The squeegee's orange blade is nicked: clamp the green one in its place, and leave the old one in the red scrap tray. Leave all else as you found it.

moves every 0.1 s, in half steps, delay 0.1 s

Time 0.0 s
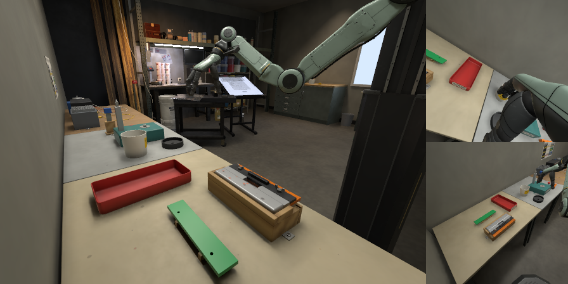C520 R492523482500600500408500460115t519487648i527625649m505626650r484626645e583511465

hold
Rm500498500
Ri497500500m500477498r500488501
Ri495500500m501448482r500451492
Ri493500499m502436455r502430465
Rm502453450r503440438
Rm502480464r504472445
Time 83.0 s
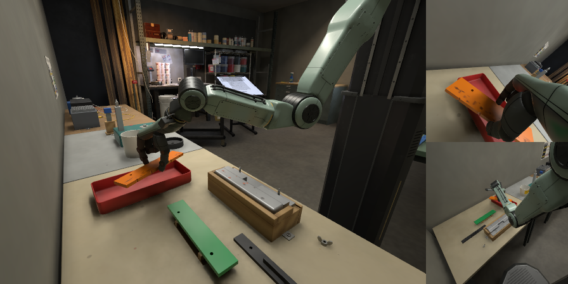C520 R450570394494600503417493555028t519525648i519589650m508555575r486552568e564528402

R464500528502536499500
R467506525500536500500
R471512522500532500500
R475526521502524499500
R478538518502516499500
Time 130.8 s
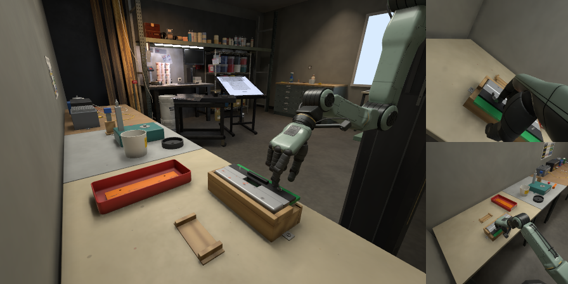C520 R554575377491599494419489443034t519521649i518597650m508552590r487548579e658541435

Ri501491499
Ri501492499
R503500497i501494500
hold
R501500498i501497500
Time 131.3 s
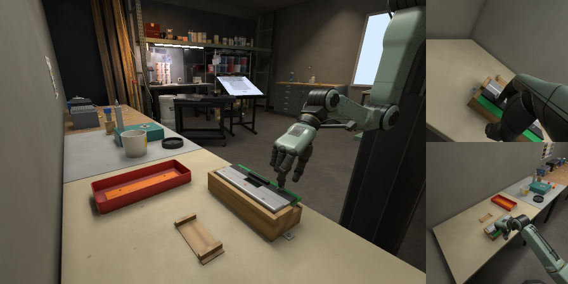C520 R556576376491599494419489443030t519521649i519589650m508552589r487548579e659541436

hold
R506500492i501499500
R512500484
R511500478i501500500
R503500474i501501500
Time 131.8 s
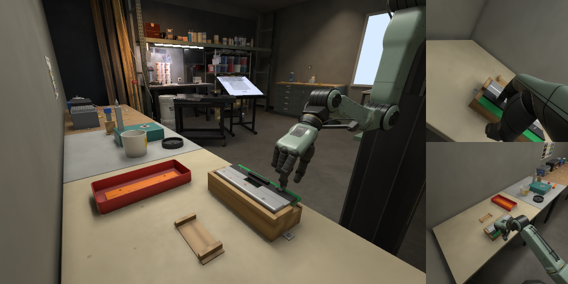C520 R558576374491599494419489443030t519521649i520588650m508552589r487548579e660541436

R495500472
R489502474i500503500
R482502480i500504500
R480500487i499505500
R478500496i499506501
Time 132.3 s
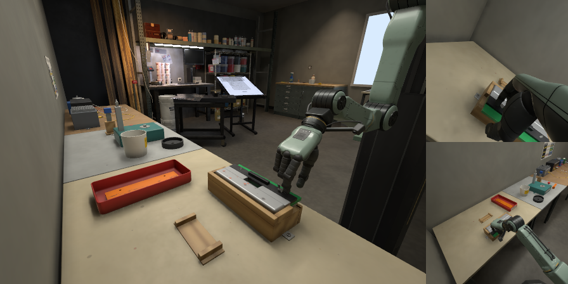C520 R555576368491599494419489442029t519522649i521587649m508552590r487548579e655541433

R478500502i499506501
R479498508i499506501
R483500515
R489500522
R494500524
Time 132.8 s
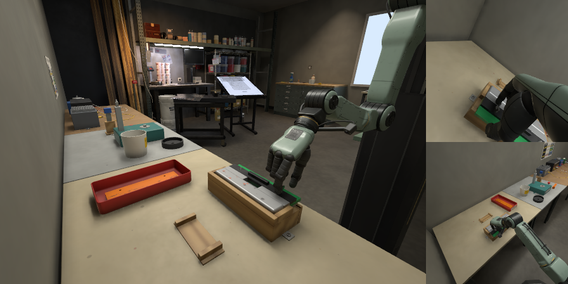C520 R551576369491599494419489442032t519522649i520593650m508552590r487548579e652541432

R500500525
R504502524i499499499
R508502521i499497499
R510500514i499496499
R508500508i499494500
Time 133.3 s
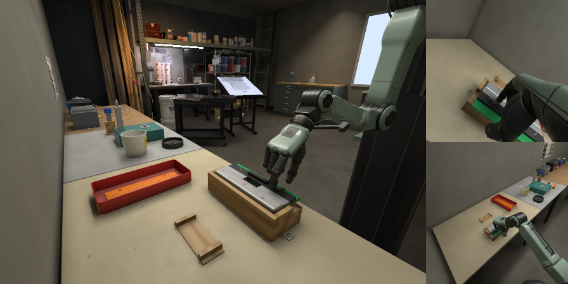C520 R551576375491599494419489442034t519521649i519596650m508552590r487548579e655541434

R508500506i500493500
R507500504
R507500502i501491499
R506500500i501491499
Ri501490499
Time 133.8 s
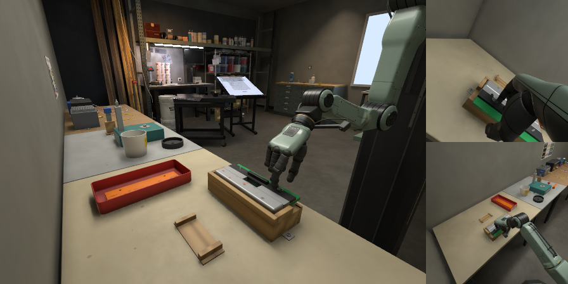C520 R552576376491599494419489443033t519521649i518595650m508552590r487548579e656541435

Ri501490499
Ri502489499
hold
Ri502489499
Ri502489499
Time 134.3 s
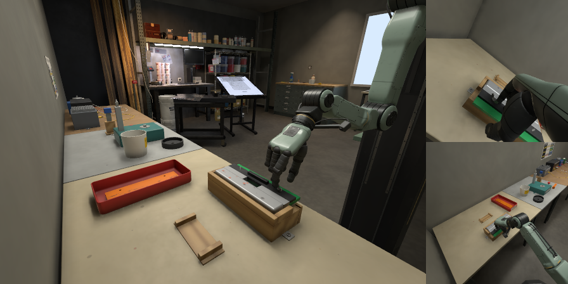C520 R552576376491599494419489443032t519521649i519593650m508552590r487548579e656541435

R504500499t500501500i501495500
R497498495t500505500i500499500
R489492491t500508500i500501500
R486472495t500511500i500501500
R482456509t500500499i500497500
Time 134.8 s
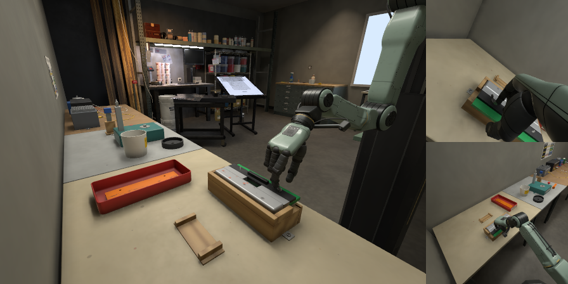C520 R551574375491599494419489442026t519527649i519592650m508552590r487548579e654541433

R460464538499498498500t501503499i501491499m500500498r500500499
R439482564499494498500t500501500i500497500m500501500r500500501
R428494578500494500500t500502500i500497500m500500501
R426500580500494500500t500502501i500496501m500500501r500500501
R428500579502494499500t500503500i501491500
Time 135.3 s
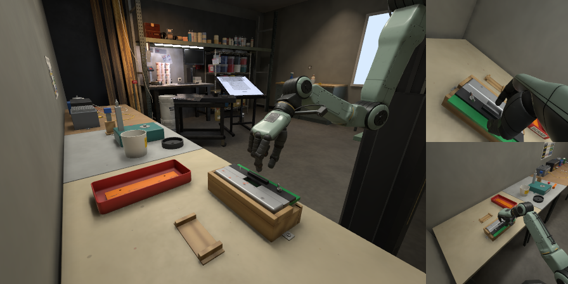C520 R537568389492599493421489439020t520531648i520587650m508552589r487548580e641539433

R428498578502496501500i500495500
R428498578501496502500i500495500
R428500579500496500500t500503499i500496499r500500499
R426500580500496500500t500509498i501490498m500500497r500500497
R428504578502496501500t499500500i500499500m500501500r500500499
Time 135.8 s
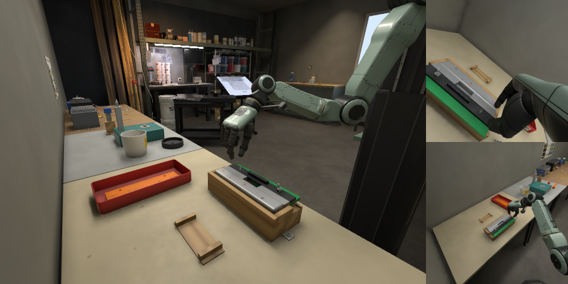C520 R517568411492599493424489436011t520535648i520578650m508552589r487548580e622533438

R438526569502496501500t500501500i500497500m499500500
R451552555500496500500t500496501i500503501m500500502r500500502
R472572533t500498501m500500501
R489580511
R500566500i499501500
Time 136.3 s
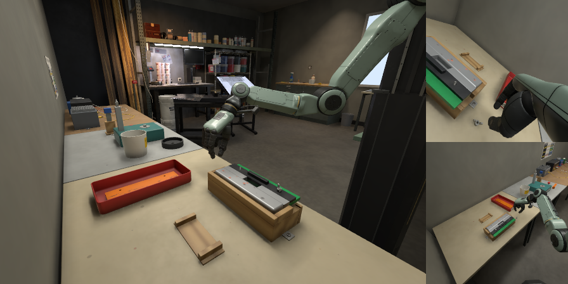C520 R504581426493599492427490433011t519535648i521577650m508552589r487548580e611528443

R503540497
R503518497
R501506498
hold
hold
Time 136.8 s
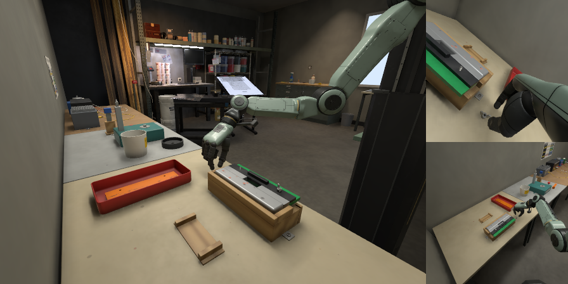C520 R504588426493599493426490433011t519535649i521577650m508553589r487548580e612528443

R499506498
R498514499
R498520499
R498520499501500502500
R499518498
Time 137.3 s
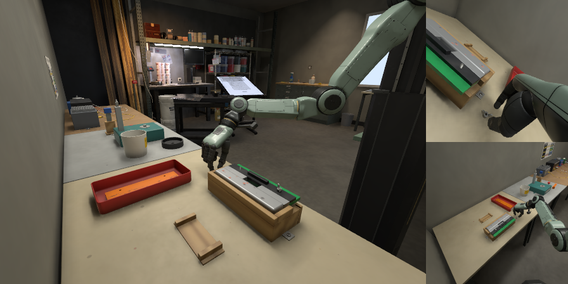C520 R503592425492599493426489433011t519535649i521577650m508553589r487548580e611528443

R500514500
R500508500
hold
hold
Rt500504500i500497500
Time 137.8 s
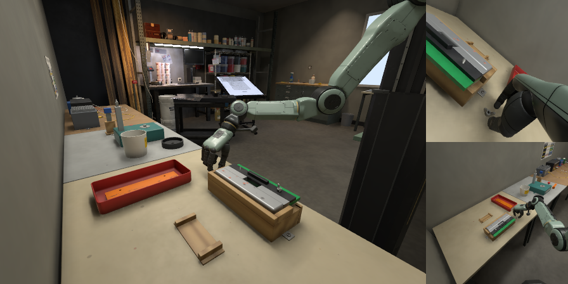C520 R503594425492599493426489433011t520535649i521577650m508553589r487548580e611528443

Rt500505500i501496500
Rt500505500i501496500
Rt500505500i501496500
Rt500505500i500496500
Rt500505500i500496500
Rt500505500i500496500
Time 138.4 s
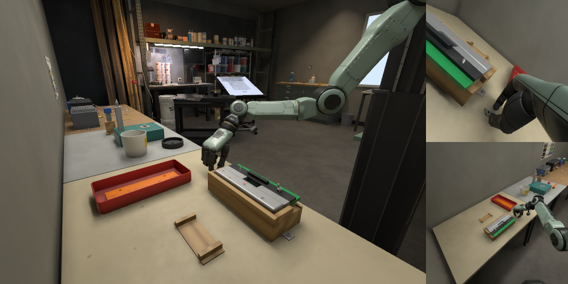C520 R503594425492599493426489433001t520542649i522571650m508553589r487548580e611528443

Rt500505500i501496500
Rt500505500i501496500
Rt500505500i501496500
R502498499t500501499i500499500
R502490499t500506498i500494498m500500499r500500498
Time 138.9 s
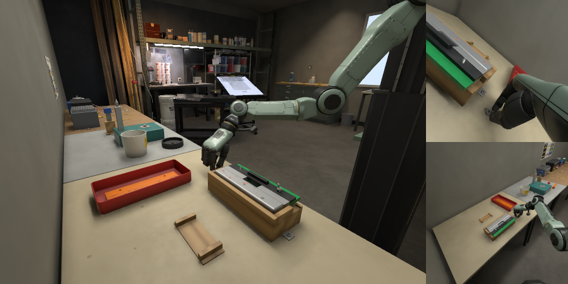C520 R503594425492599493426489433000t520547649i522567651m508553589r487548580e611528443

R500476500t501512495i502488495m500500496r500500496
R500460500t501516494i502485494
R500458500i502487495m500500496r500500496
R500468500i502486495m500500496r500500497
R500482500t502514495m500500496r500500497
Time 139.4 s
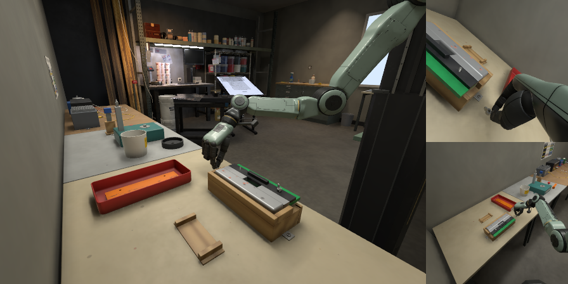C520 R503585425492599493426489433000t519549648i522565650m508553584r487548575e612528443

Rm500500496r500501497
hold
Rm500500496r500501497
hold
R499494498m500500497r500501497
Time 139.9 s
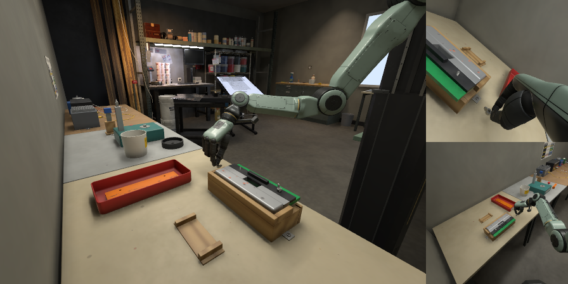C520 R503584425492599493426489433000t519549648i522565650m508553579r487549571e612528443

R499484498m500501498
R501468498
R505448495m500501499r500502499
R513440480502494499500
R528446457501486498500
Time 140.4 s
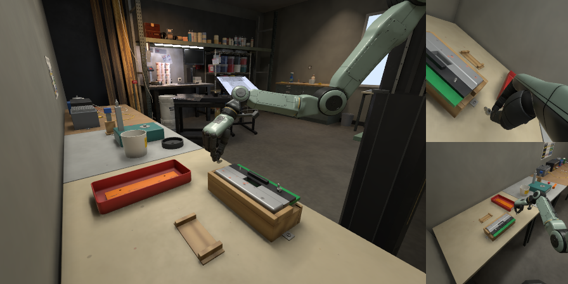C520 R504575424491599493427489433000t519549648i522565650m508554576r487551568e613529442

R540462440499480498500
R547482427499476498500
R547496427499476498500
R542500435499480498500
R533502452498484499500
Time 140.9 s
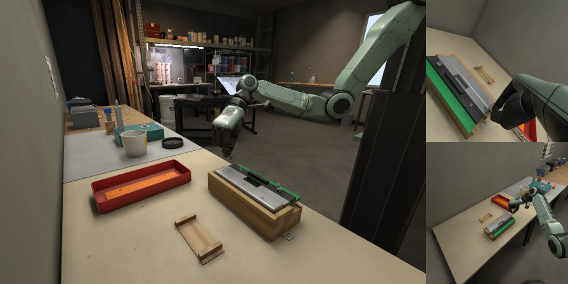C520 R515569407494600493441490420000t519549648i522565650m508554576r487552568e617531437

R519506470498490501500
R508508485
R503504495
hold
hold
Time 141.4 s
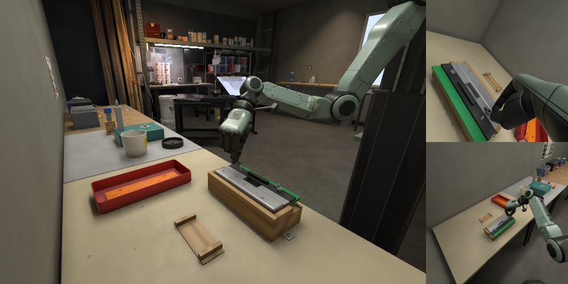C520 R519570401494599492446490417000t519549648i522565650m508554576r487552568e619532436

R503506505
R506512509
R506512507
R503510503
R502510501
